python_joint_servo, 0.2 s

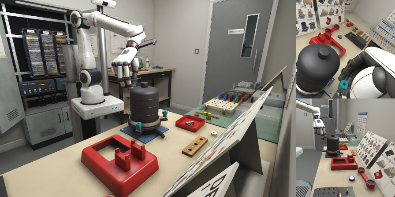R joints -24 -12 121 -63 85 83, 487 50 202, 9 5 -99, 38 -93 -2, 15, tips 21 46 176, 35 83 178, 9 82 177, -14 61 79, -31 59 73. Torso joints 465. Base. Camera 1122 -361 361, -74 61 -29, 63 77 1
arm.servo_j([-0.425, -0.205, 2.109, -1.102, 1.480, 1.443])
arm.gripper.move(0.015)
arm.move_thumb(0.021, 0.046, 0.176)
arm.move_index(0.035, 0.083, 0.178)
arm.move_middle(0.009, 0.082, 0.177)
arm.move_ring(-0.014, 0.061, 0.079)
arm.move_little(-0.031, 0.059, 0.073)
torso.move(0.465)
base.move(0.000, 0.000, 0.000)

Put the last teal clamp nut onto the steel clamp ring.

arm.servo_j([-0.397, -0.165, 2.213, -1.099, 1.327, 1.587])
arm.gripper.move(0.000)
arm.move_thumb(0.023, 0.061, 0.171)
arm.move_index(0.032, 0.074, 0.174)
arm.move_middle(0.008, 0.075, 0.174)
arm.move_ring(-0.015, 0.062, 0.079)
